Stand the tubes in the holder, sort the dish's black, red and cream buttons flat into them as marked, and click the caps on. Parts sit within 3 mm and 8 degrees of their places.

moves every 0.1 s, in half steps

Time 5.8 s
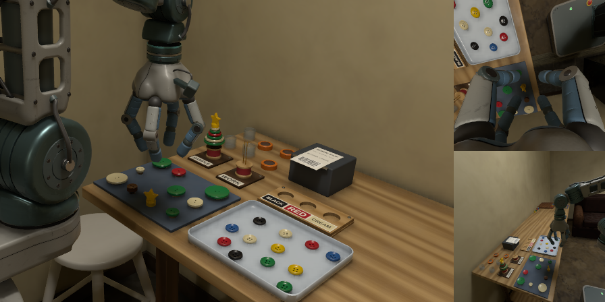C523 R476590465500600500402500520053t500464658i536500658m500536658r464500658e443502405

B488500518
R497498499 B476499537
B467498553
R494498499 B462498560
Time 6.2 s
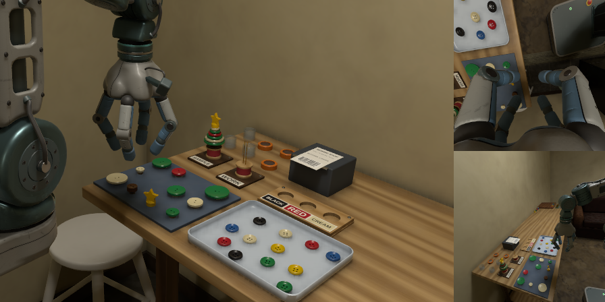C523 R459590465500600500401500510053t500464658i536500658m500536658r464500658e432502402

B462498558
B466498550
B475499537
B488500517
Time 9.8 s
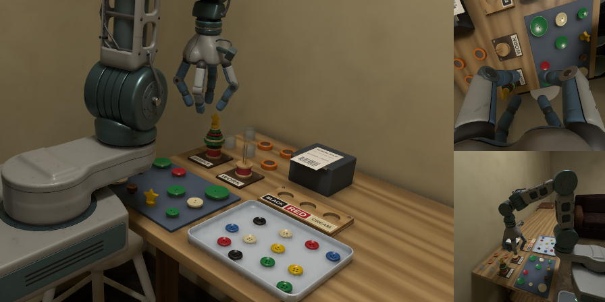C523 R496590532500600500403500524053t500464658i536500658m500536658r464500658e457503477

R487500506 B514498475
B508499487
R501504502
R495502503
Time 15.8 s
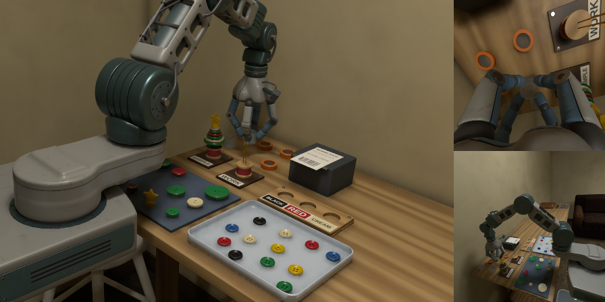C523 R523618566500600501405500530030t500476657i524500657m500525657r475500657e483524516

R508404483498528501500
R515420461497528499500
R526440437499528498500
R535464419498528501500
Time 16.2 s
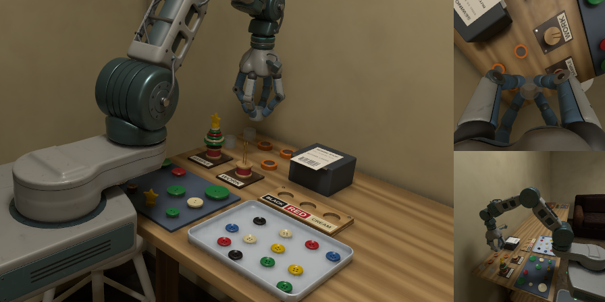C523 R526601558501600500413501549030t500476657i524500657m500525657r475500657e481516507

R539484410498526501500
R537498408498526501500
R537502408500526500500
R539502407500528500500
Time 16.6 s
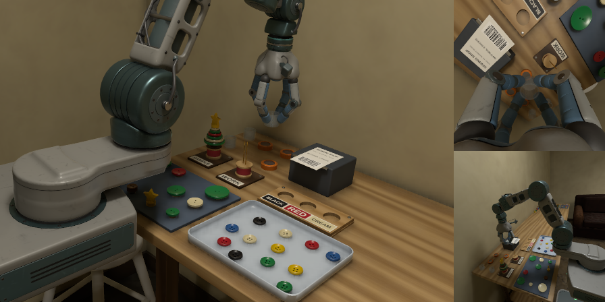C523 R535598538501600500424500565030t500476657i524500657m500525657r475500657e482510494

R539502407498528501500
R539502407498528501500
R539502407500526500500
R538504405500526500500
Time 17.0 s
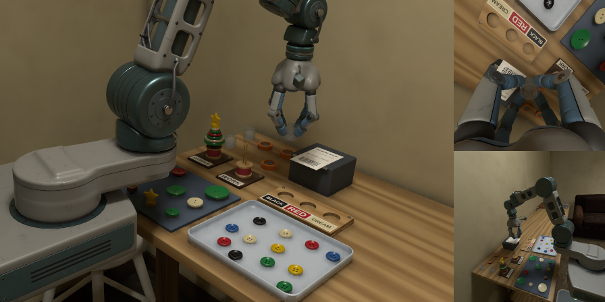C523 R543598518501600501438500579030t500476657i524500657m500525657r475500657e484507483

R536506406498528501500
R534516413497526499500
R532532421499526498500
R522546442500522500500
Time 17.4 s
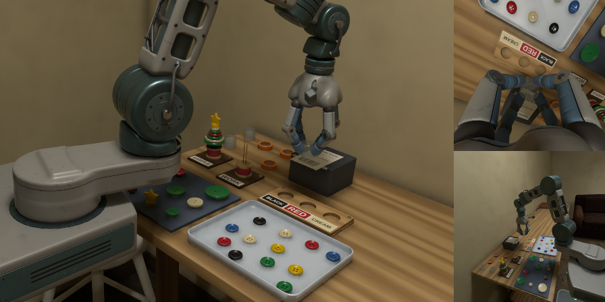C523 R551601499501600500455500589030t500476657i524500657m500525657r475500657e486506474

R512554471498518501500
R503544493497512499500
R498524504499506498500
hold
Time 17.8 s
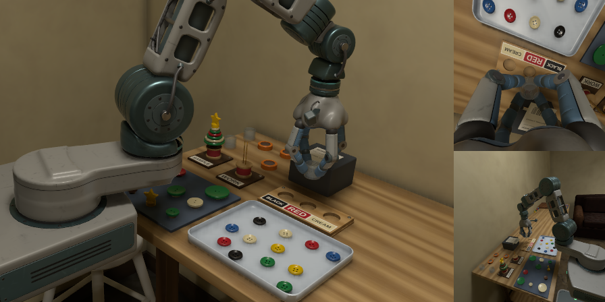C523 R553610495501600500464500593030t500476657i524500657m500525657r475500657e490508474

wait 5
R497502502
hold
hold
hold
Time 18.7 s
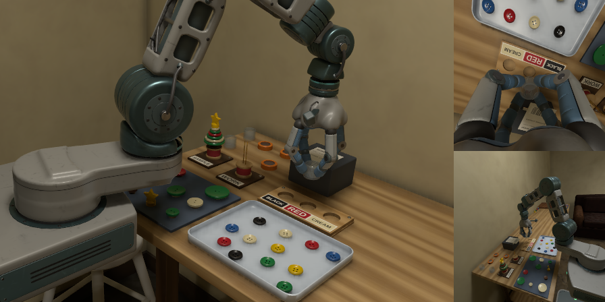C523 R553610495501600500464500593030t500476657i524500657m500525657r475500657e490507474

R498532504
R499562506
R499580506
R498580504
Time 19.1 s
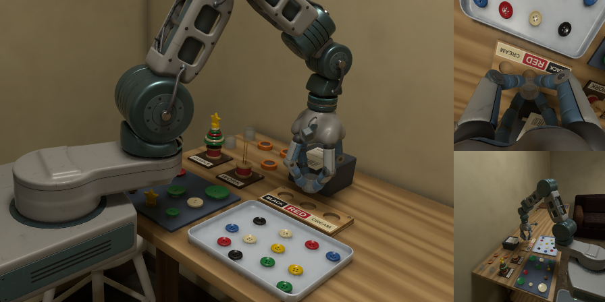C523 R553620495500600500464500593030t500476657i524500657m500525657r475500657e495510477

R497564502
R498546504t500508497m500484492r514500494
R497524502
hold
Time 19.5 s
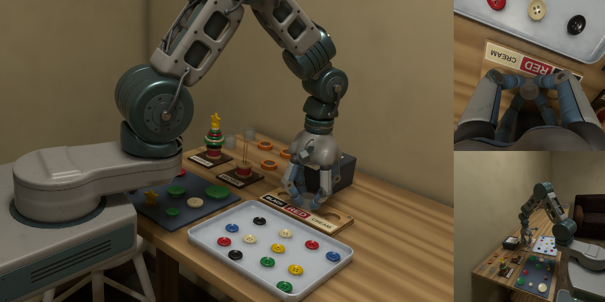C523 R553630495501600500464500593030t500476657i524500657m500525657r475500657e500514479

hold
hold
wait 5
Rt500504498i493500497m500492497r507500497
Rt500500499i501500500m500499500r501500500
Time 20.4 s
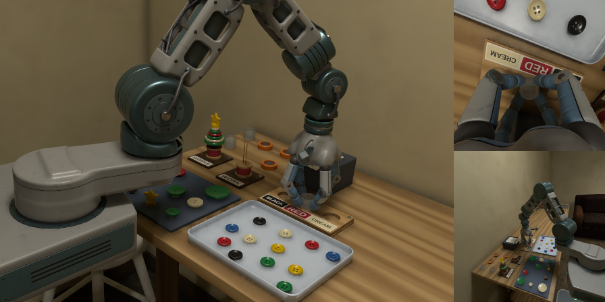C523 R553630495501600500464500593031t500475657i525500657m500525657r475500657e500514479

Rt500498500i502500500m500502500r498500500
Rt500496500i504500500m500504500r496500500
Rt500489501i510500500m500510500r490500500
Rm500510500r490500500
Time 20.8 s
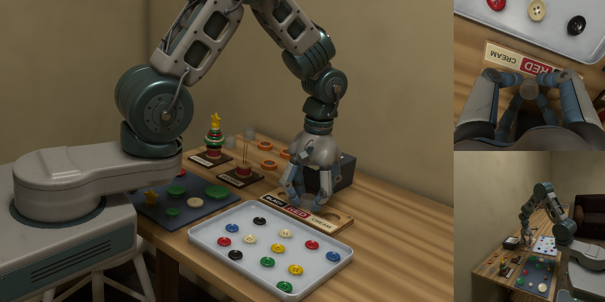C523 R553630495501600500464500593045t500468657i531500657m500532658r468500657e500513479

Rm500507500r493500500
Rt500498500
hold
hold
R498486501
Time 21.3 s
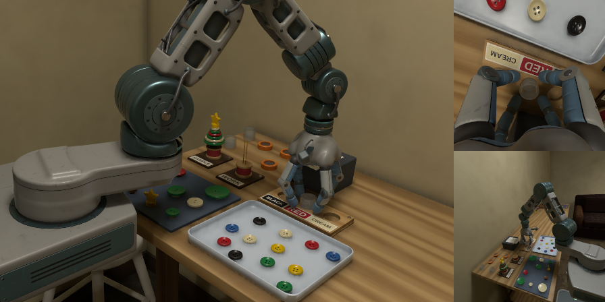C523 R553630495501600500464500593054t500464658i536500657m500537658r464500657e500514479

R498458501
R497428502500508500500e487486470
R498406504500518500500
R496396505498528501500
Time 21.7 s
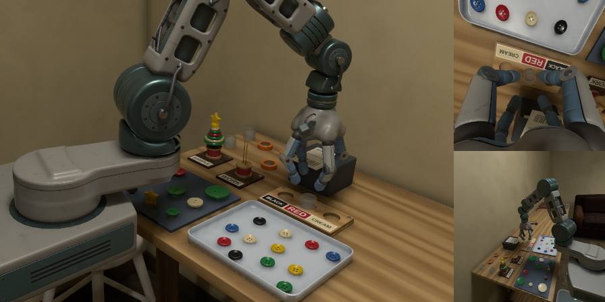C523 R553613495501600500472500596054t500464658i536500657m500537658r464500657e492509477

R496392505498530501500
R484396513499530503500
R464404526501530502500
R442426539500532500500
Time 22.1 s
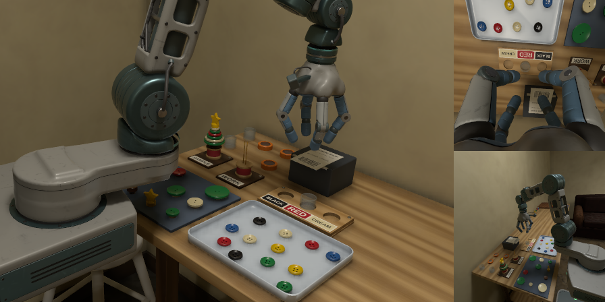C523 R548592498501600501494499600054t500464658i536500657m500537658r464500657e481505474

R421452550498532501500
R410478560498530501500
R406494565498530501500
R408502568499530503500
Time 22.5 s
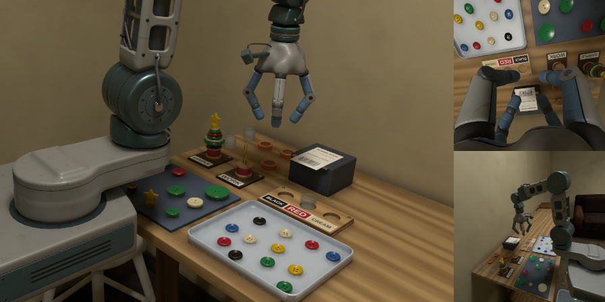C523 R530587510501600500516500599054t500464658i536500657m500537658r464500657e467503476

R413504575499530503500
R425504583501530502500
R440504595500530500500
R459504604500530500500
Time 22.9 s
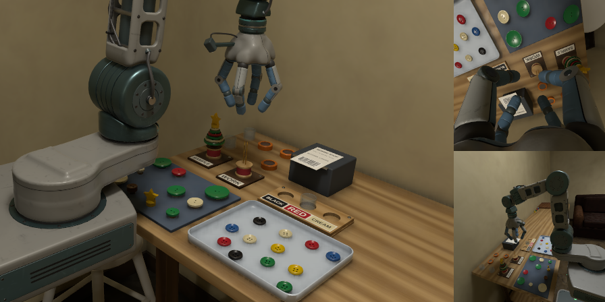C523 R515587527501600499538500593054t500464658i536500657m500537658r464500657e460503483

R473504611501530502500
R485504611501530502500
R492504611501530502500
R494504614500530500500
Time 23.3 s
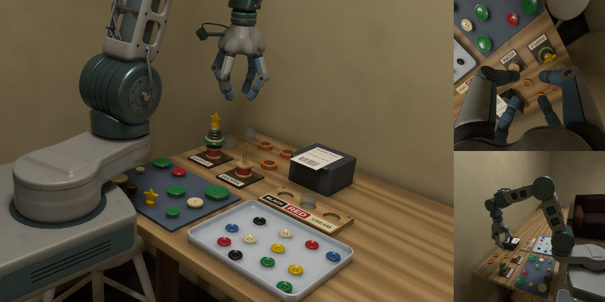C523 R512587550500600499557501582054t500464658i536500657m500537658r464500657e463506498

R494504614502530499500
R495514611502530499500
R496530606502530499500
R499554589502530499500
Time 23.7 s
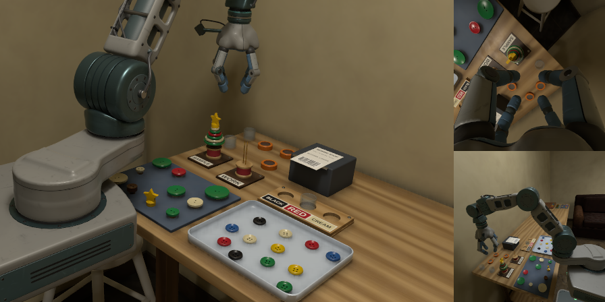C523 R510591573500600499574501567054t500464658i536500657m500537658r464500657e467516516

R500582565502530499500
R501598538502530499500
R504606517502530499500
R503596505503526501500
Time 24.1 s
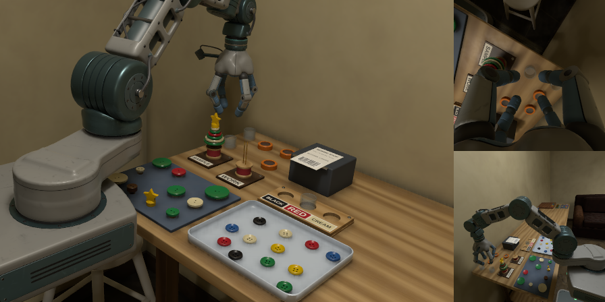C523 R510611579500600499587501550054t500464658i536500657m500537658r464500657e470525526

R504580502503520501500
R504554502502514499500
hold
R501506502
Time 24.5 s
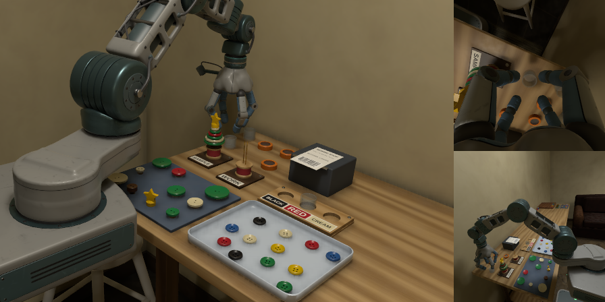C523 R510620579500600500591500542054t500464658i536500657m500537658r464500657e471528528

hold
R501504502500500500500
R502508503t500501500m500499500
R502530503t500504499i495500499m500494499r505500499
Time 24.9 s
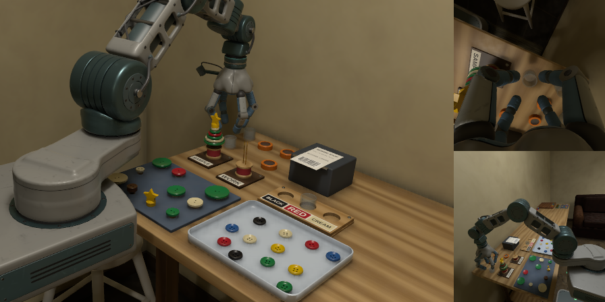C523 R510621579500600500591500542053t500464658i536500657m500536657r464500657e471528528

R503554505t500503500i497500500m500497500r503500500
R502558503t500504499i494500499m500495499r506500499
R502546503t500499500i501500500m500501500r499500500
R501526502t500500501i500500501m500500501r500500501
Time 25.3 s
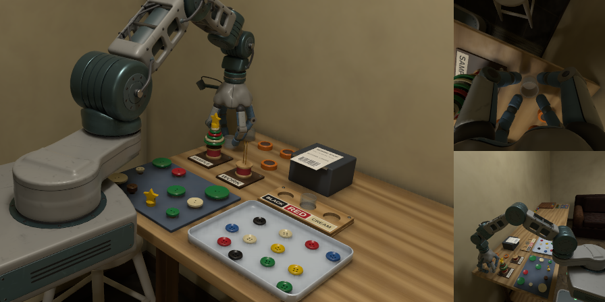C523 R510631579500600500591500542047t500467657i532500657m500533657r467500657e473532530

Rt500499501i501500501m500501501r499500501
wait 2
R501504504
Rt500506500i495500500m500494500r506500500
hold
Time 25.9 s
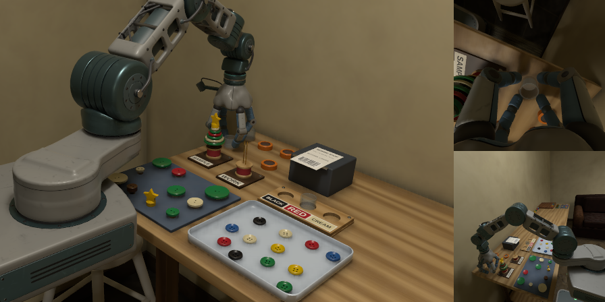C523 R510631579500600500591500542042t500469658i531500658m500531658r469500658e473533530

Rt500506500i494500500m500494500r506500500
Rt500506500i494500500m500494500r506500500
Rt500506500i495500500m500494500r506500500
Rt500501500i494500500m500497500r503500500
Rt500504497i494500497m500493497r506500497
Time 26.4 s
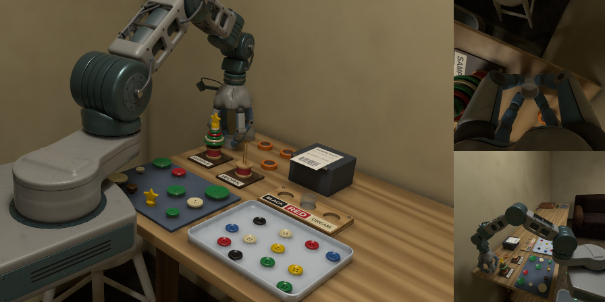C523 R510631579500600500591500542032t500475659i526500658m500526659r474500659e473533530

Rt500508496i489500495m500488494r512500494
Rt500512495i484500492m500483492r517500492
hold
hold
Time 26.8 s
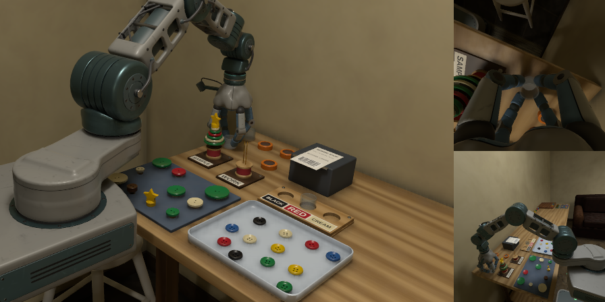C523 R510631579500600500591500542030t500476657i525500657m500525658r475500658e473533530

Rt500510496
R501488502
R501464502
R501432504500494500500
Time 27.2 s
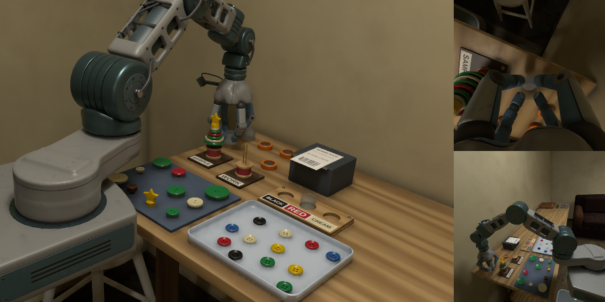C523 R510626579500600500590500543030t500476657i524500657m500525658r475500658e473531529

R501406504500486500500
R503388501500478500500
R507382493498474501500
R517392472498474501500
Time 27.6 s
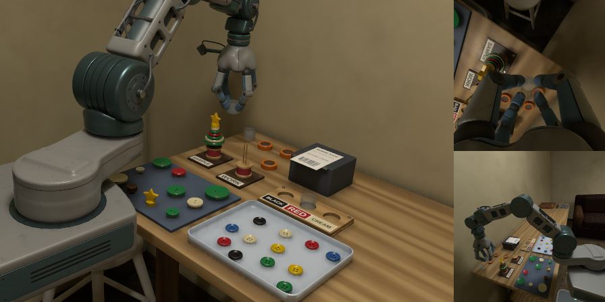C523 R511602578500600501582500557030t500476657i524500657m500525658r475500658e470523523

R533414445497474499500
R548442417497474499500
R557472402498474501500
R562494394498474501500e539464410
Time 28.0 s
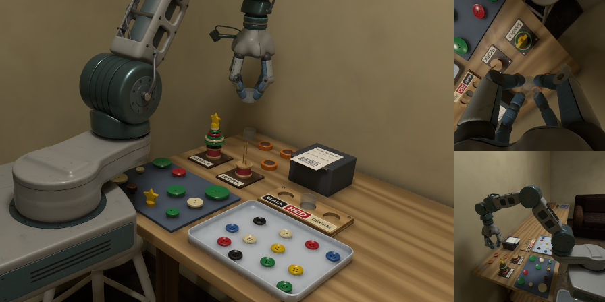C523 R522591559500600500570500571030t500476657i524500657m500525658r475500658e472514511

R564502393500474500500e537472415
R559504394498474501500e541478417
R561502393497474499500
R564502393497474499500
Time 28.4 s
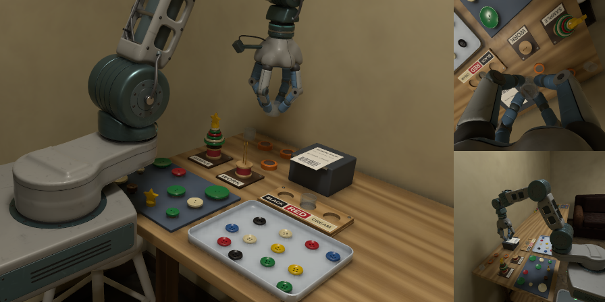C523 R535591536500600500555500583030t500476657i524500657m500525658r475500658e475509498

R562502394500474500500
R561504393500474500500
R561502393498476501500
R561502393497476499500
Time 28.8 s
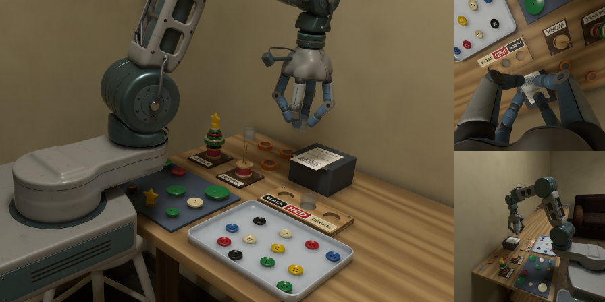C523 R548591513499600500539500592030t500476657i524500657m500525658r475500658e481507486

R559504394499474498500
R559510394500474500500
R557522398500474500500
R547546416497474499500
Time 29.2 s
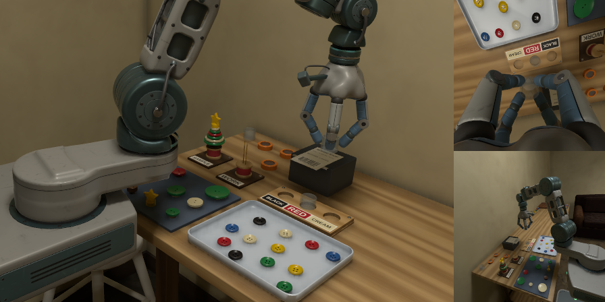C523 R561594490500600500520500598030t500476657i524500657m500525658r475500658e488507476

R532570443497478499500
R516578473499482498500
R504570492500486500500
R498548501500490500500
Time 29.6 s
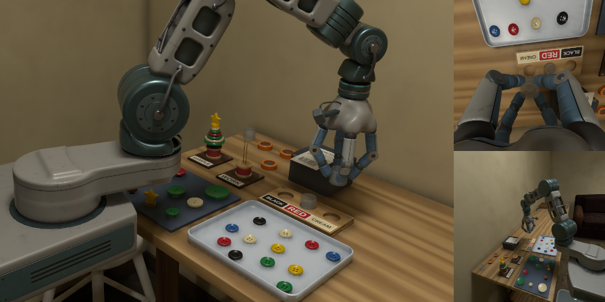C523 R564608484499600500508500600030t500476657i524500657m500525658r475500658e496510473

R496524505
hold
hold
hold
hold
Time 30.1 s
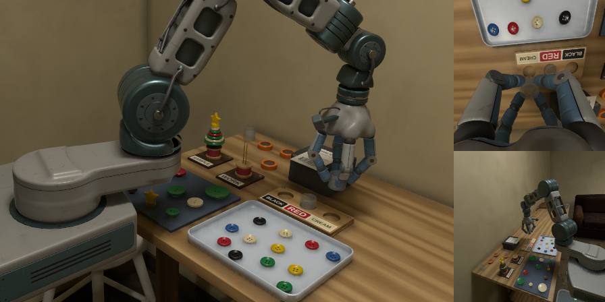C523 R564610484500600500507500600030t500476657i524500657m500525658r475500658e497511473

hold
hold
R498502504
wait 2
R498532504
R498562501
R498580501
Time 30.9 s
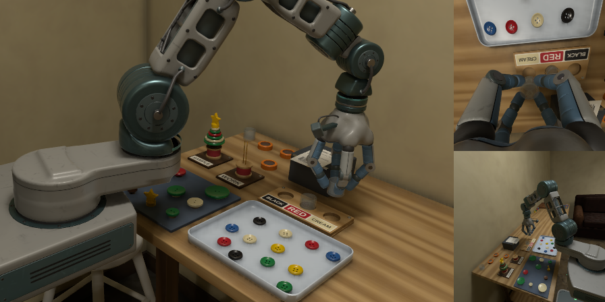C523 R564616485499600500507500600030t500476657i524500657m500525658r475500658e500512474

R498578501
R497562502
R497544502
R497522502
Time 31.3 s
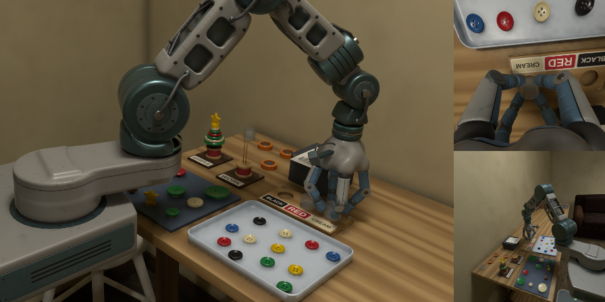C523 R565629485499600500507500600030t500476657i524500657m500525658r475500658e506517475

R497508502
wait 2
Rt500505498i492500496m500491496r508500496
Rt500499500i501500500m500499500r501500500
Rt500498500i502500500m500502500r498500500
Rt500496500i504500500m500504500r496500500
Rt500490500i510500500m500510500r490500500
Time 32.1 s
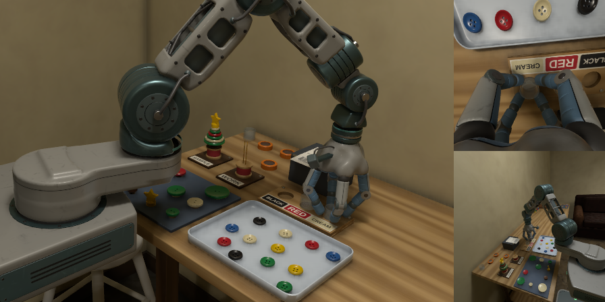C523 R564630484500600500507500600035t500473658i527500658m500527658r473500658e506517475

Rt500489500i510500500m500511500r489500500
Rt500493500i507500500m500507500r493500500
hold
hold
hold
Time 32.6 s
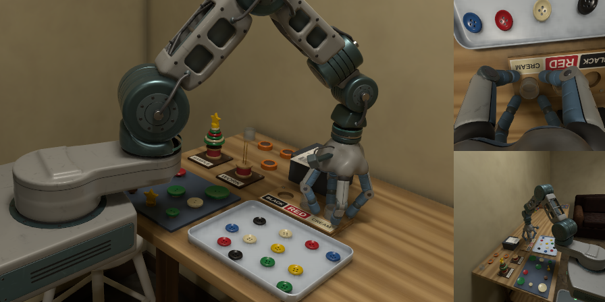C523 R564630485500600500507500600054t500463658i536500658m500536658r464500658e506517475

R497488502
R497464502
R492436513
R482416531
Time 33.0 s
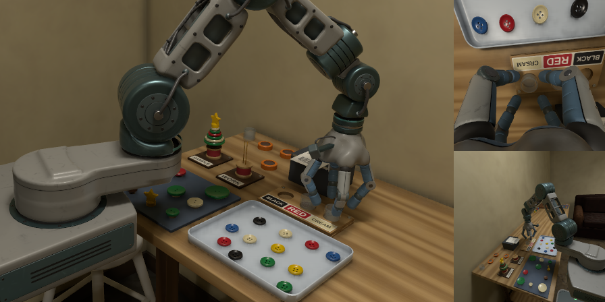C523 R564622485500600500507500600054t500463658i536500658m500536658r464500658e502514475

R469422559
R456446586
R448474606500500500500
R444492614
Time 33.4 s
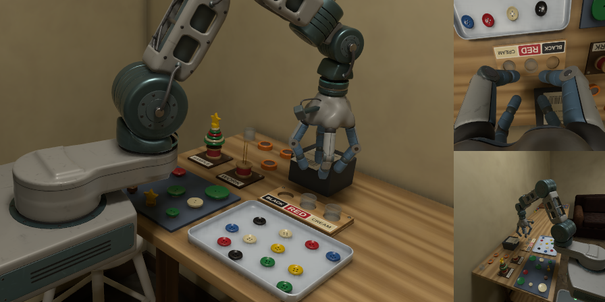C523 R556610501500600500507500600054t500463658i536500658m500536658r464500658e492510481

R442502615502498499500
R442504615505496497500
R444504614508496494500
R446504615510496493500
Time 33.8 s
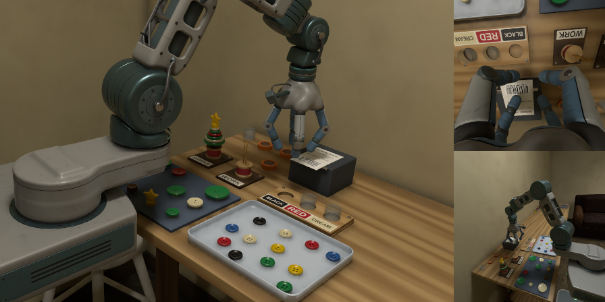C523 R545610525503600503505497600054t500463658i536500658m500536658r464500658e486510491

R453504617508498494500
R459504619508498494500
R463504621508496494500
R467504620508496494500
